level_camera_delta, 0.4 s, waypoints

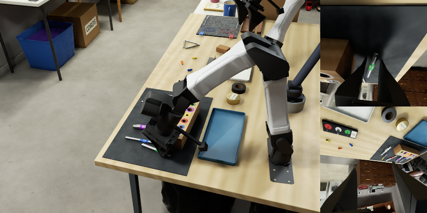R 322 547 1244, -54 82 -19, 32 -1 -95, 75. L -11 776 779, -37 91 21, -50 0 -86, 28. Camera 790, -2 60 80, 100 4 0

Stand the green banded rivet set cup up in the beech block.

L499500500500500500473
